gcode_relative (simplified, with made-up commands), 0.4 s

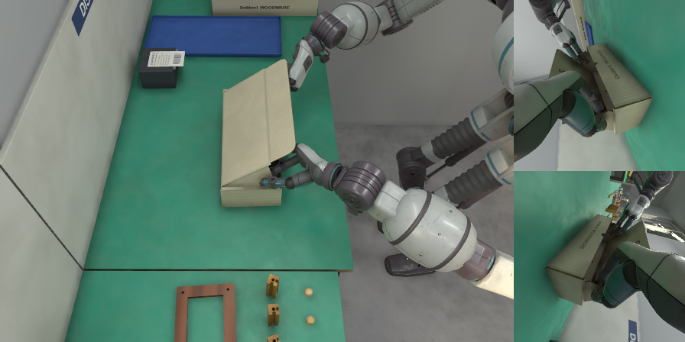R 664 -57 918, 93 3 -37, -3 100 -1, 10, tips 22 35 153, 29 57 153, 6 74 152. L 652 263 916, 92 4 -39, -4 100 -1, 10, tips 20 -36 153, 29 -57 153, 6 -76 153. Base. Camera 673 900 1790, 0 -59 -80, -100 0 0

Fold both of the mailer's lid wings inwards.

T1 G91 G1 X0.0 Y0.0 Z0.0 A0.0 B0.0 C0.0 S25.6
T1 M100 (thumb) 0.2 -8.4 0.0
T1 M100 (index) 0.0 15.2 2.9
T1 M100 (middle) 0.0 10.0 1.0
T2 G91 G1 X0.0 Y0.0 Z0.0 A0.0 B0.0 C0.0 S25.9
T2 M100 (thumb) 0.9 9.5 -0.7
T2 M100 (index) 0.0 -13.4 1.1
T2 M100 (middle) 0.0 -9.8 1.0
